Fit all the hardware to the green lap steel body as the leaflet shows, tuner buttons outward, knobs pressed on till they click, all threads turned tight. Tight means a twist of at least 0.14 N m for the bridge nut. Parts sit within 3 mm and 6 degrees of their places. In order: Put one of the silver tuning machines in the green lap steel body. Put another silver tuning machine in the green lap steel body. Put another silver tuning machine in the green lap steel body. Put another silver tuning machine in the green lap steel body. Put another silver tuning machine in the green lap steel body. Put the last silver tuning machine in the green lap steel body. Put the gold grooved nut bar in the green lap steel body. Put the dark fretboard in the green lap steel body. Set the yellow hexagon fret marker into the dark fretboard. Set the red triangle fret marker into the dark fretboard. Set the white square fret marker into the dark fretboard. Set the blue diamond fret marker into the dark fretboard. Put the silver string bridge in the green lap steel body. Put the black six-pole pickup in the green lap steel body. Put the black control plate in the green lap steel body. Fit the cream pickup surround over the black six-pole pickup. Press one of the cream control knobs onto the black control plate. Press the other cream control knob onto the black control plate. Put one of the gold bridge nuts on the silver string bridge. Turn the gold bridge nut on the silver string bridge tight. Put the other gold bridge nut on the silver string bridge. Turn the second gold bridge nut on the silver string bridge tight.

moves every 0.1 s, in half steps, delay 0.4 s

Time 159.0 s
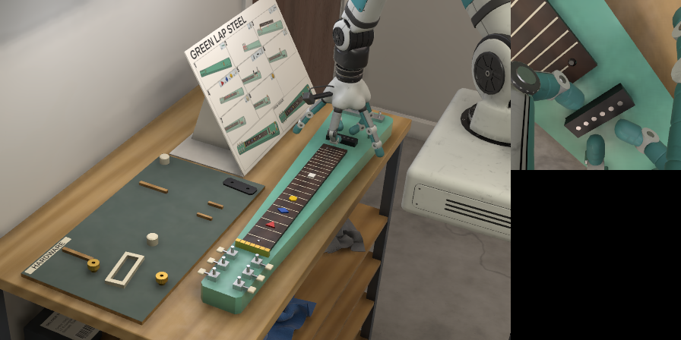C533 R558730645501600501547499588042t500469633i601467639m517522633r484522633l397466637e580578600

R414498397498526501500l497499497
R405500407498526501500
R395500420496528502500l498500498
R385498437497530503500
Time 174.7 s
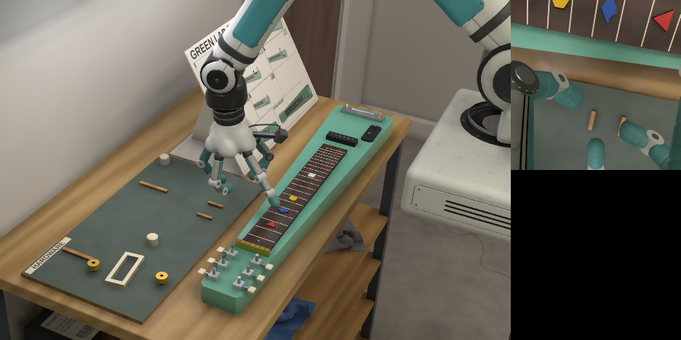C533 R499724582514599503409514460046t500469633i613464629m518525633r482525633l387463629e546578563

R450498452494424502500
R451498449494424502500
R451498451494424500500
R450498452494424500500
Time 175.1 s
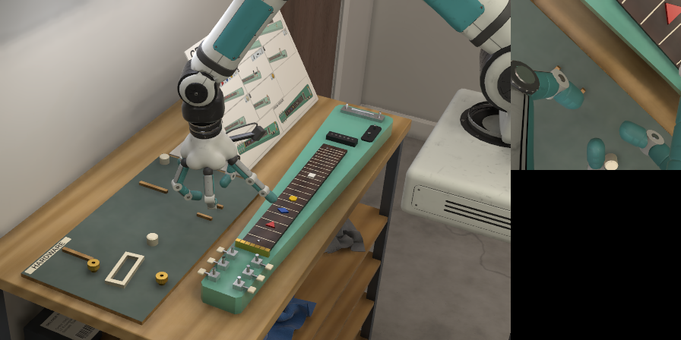C533 R487724571511599506446511416046t500469633i613464629m518525633r482525633l387463629e542580555

R450498452494424502500
R450498452494424502500
R450498452494424500500
R450500452494422500500
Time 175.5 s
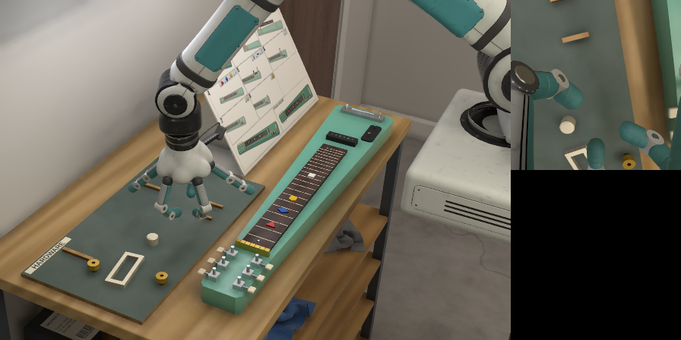C533 R476724561507600507500507400046t500469633i613464629m518525633r482525633l387463629e538584549

R450504452492422501500
R451516451492424501500
R452530453492426501500
R461544464494440502500
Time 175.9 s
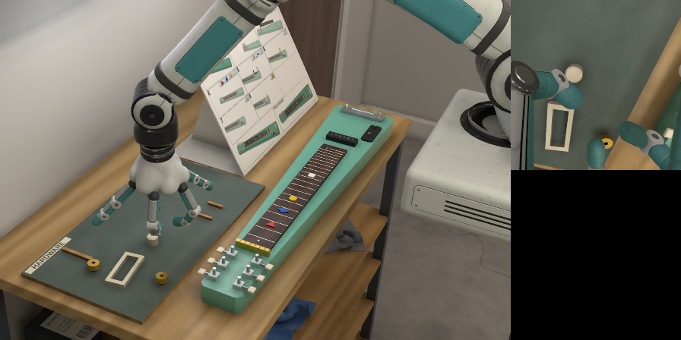C533 R464724550503600506554503416046t500469633i613464629m518525633r482525633l387463629e535588544

R475552476496460502500
R490534487496480502500
R498510496
R503496501499500503500
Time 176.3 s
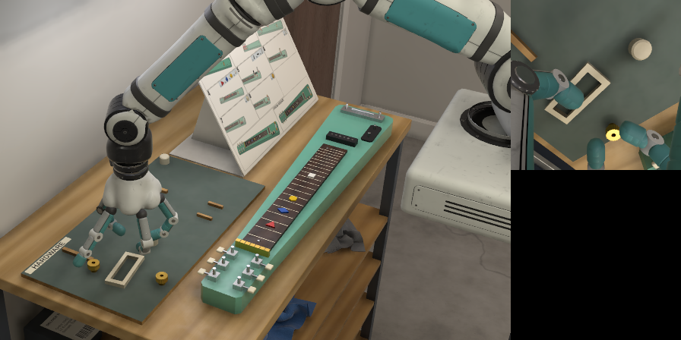C533 R453729539501600501590500457046t500469633i613464629m518525633r482525633l387463629e530597540

R503496503501500502500
hold
hold
hold
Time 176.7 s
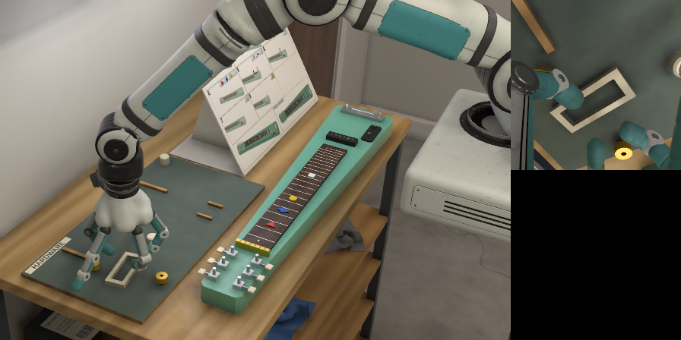C533 R451736537500600500595499469046t500469633i613464629m518525633r482525633l387463629e526604538

hold
hold
R505498502
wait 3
R503508501
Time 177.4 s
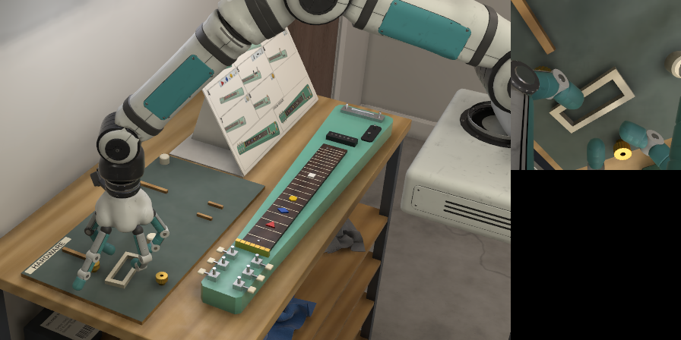C533 R451735537500600500595500469046t500469633i613464629m518525633r482525633l387463629e527604538

R503518501
R503514501
hold
hold
hold
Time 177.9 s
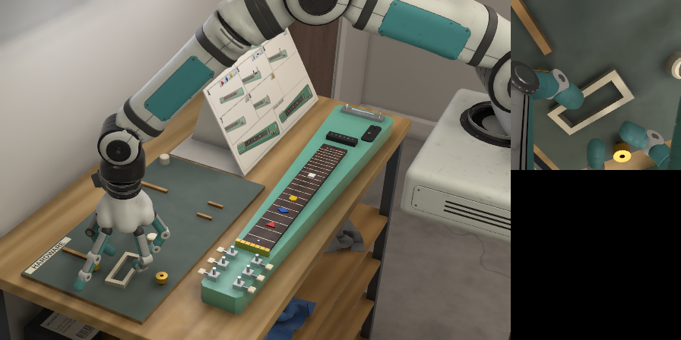C533 R451736537500600500595500469046t500469633i613464629m518525633r482525633l387463629e526604539

R503504501
R501510502
R501514502
R503514501
R504510500
R503506501
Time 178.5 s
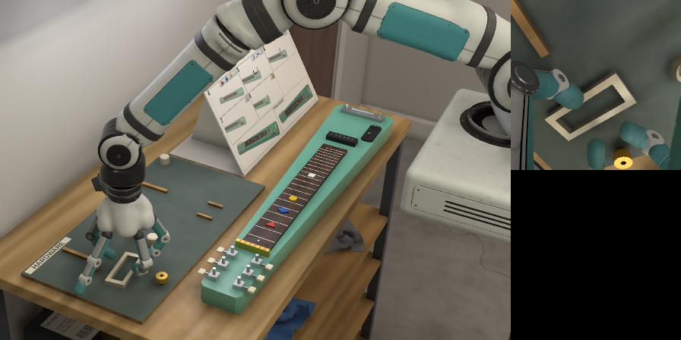C533 R451739537500600500595500469046t500469633i613464629m518525633r482525633l387463629e526606539

hold
hold
R502496499
hold
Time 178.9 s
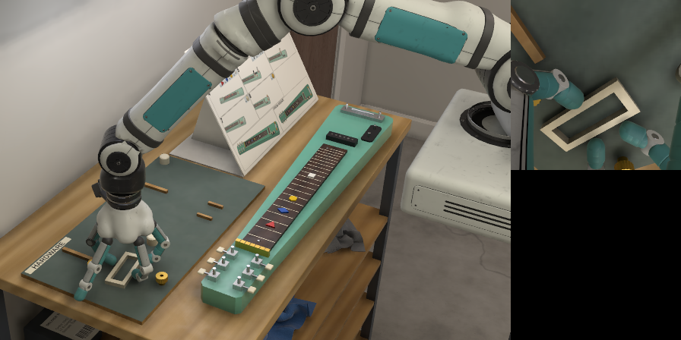C533 R451742537500600500595500469046t500469633i613464629m518525633r482525633l387463629e525608539

hold
hold
R503500501t500502500m498497500r502497500
Rt500503500m497496500r503496500
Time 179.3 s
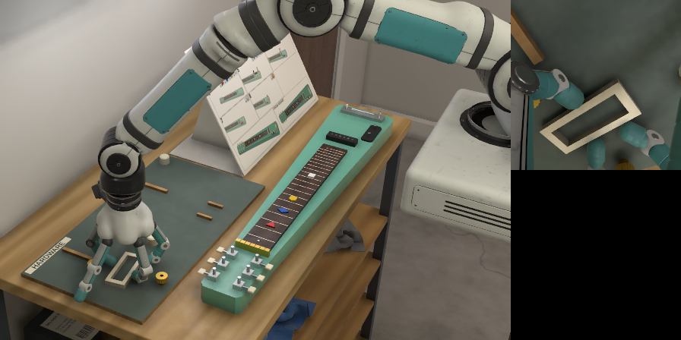C533 R451742537500600500595500469046t500469633i613464629m518525633r482525633l387463629e525609539

Rt500503500m497496500r503496500
Rm497496500r503496500
Rt500504498i499500501m499498498r501498498l501500501
Rt500508496i496501503m498496497r502496497l504501503
Rt500510494i493502506m497494495r503494495l507502506
Rt500509495l506502505
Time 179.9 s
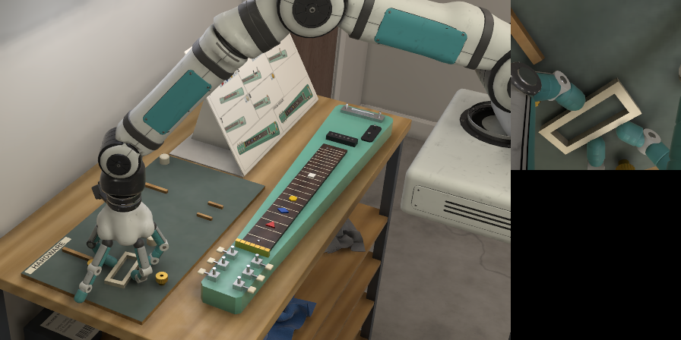C533 R451743537500600500595500469040t500471633i613464629m516522633r484522633l387463629e525609539

R503496501t500509495i494502505m496493495r504493495l506502505
R503494501i494502505r503493496l506502505
R503492501i494502505m497492496l506502505
R503492501i494502504m498492496l506502504
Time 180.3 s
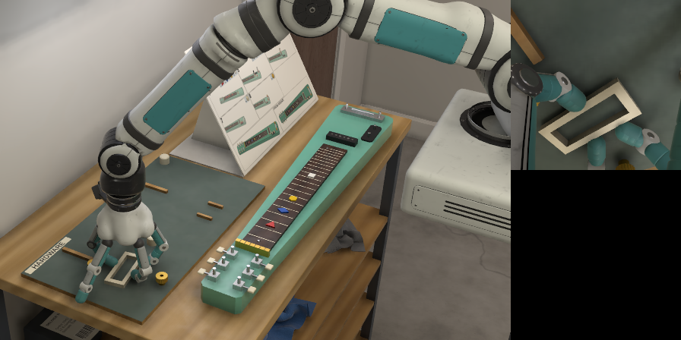C533 R451743537500600500595500469039t500472632i609465633m515522633r485522633l391464633e525609539

R503488501i497501502r502492496l503501502
R503482501
R505468502i496501502l503501502
R512454508500504500500
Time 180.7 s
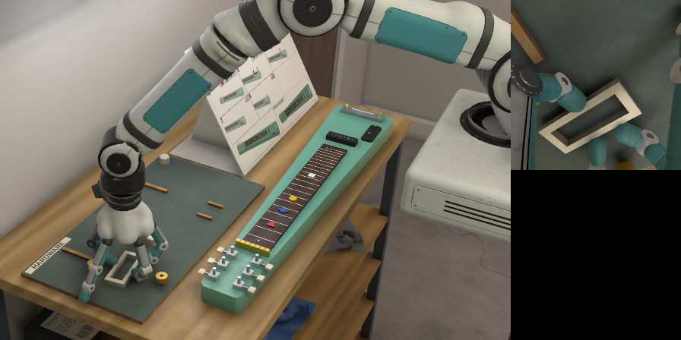C533 R451742537500600500595500469038t500473632i603467638m514522632r486522632l398466638e525609539

R529442527500512500500
R550442548500522500500i496501502m499492496
R570460570500530500500
R585482584499538498500i496501502r501492496
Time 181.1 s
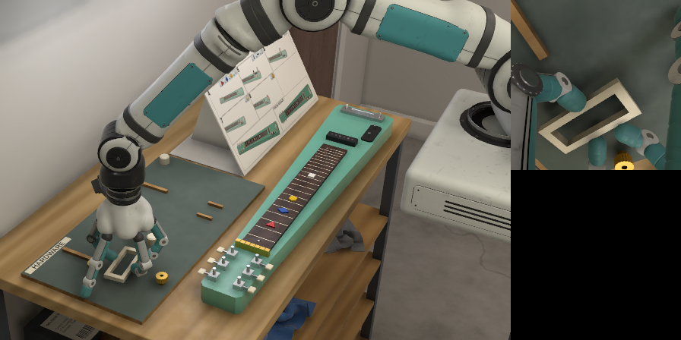C533 R451738537500600500595500469038t500472632i599468641m514522632r486522632l401468641e526606539

R591496590499540498500
R593498589500540500500i497501501m499491496
R593498589500540500500
R593498589500542500500
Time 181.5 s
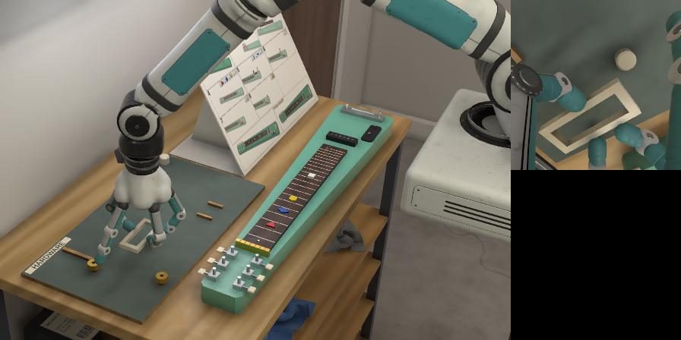C533 R460728547499600500590501456038t500472632i594470643m514522632r486522632l403468642e532592544

R591498590502542499500
R591498590501540497500
R591498590501540497500
R591498590500540500500i499500500m500491496r500491496
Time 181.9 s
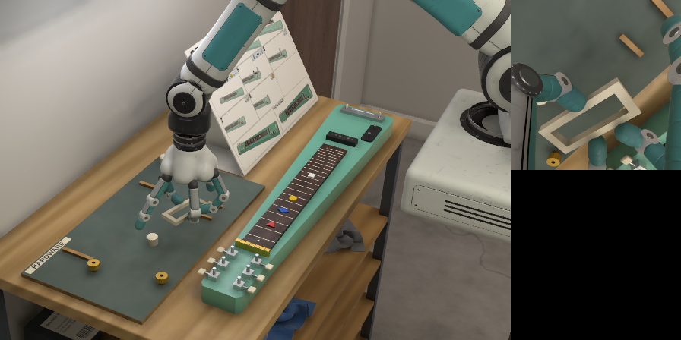C533 R480728566499600499572500431038t500472632i590471645m514522632r486522632l404468642e540583554

R591498590500540500500
R594500591502540499500
R591498590502540499500
R591498590502540499500
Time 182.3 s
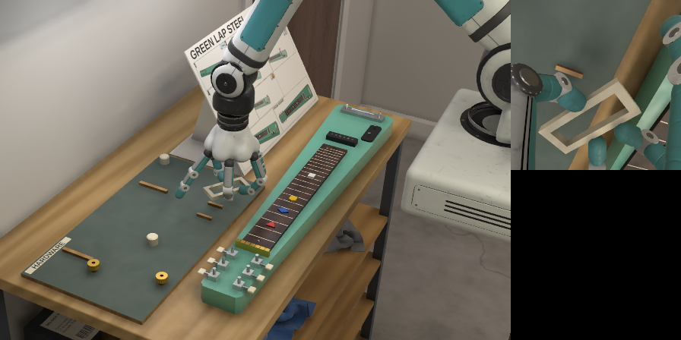C533 R499728585500600500548500412038t500472633i590471645m514522632r486522632l404468642e548577565

R591498590501540497500
R591498590499542498500
R591498590500542500500m501491496r499491497
R591500590502540499500
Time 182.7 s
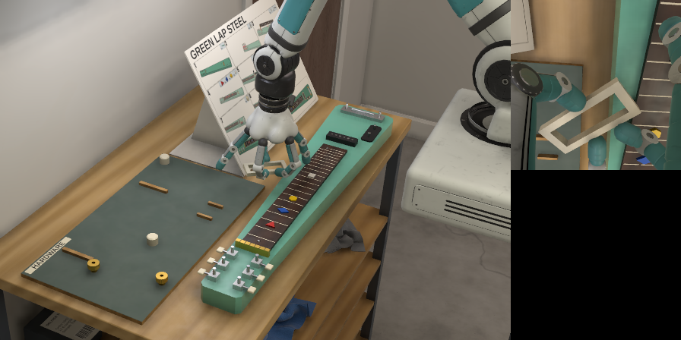C533 R518728604499600500519500402038t500472633i589471645m514522632r486522632l404468642e557575577

R591500590502540499500
R588498587502540499500
R576500573502534499500
R558502556501526497500
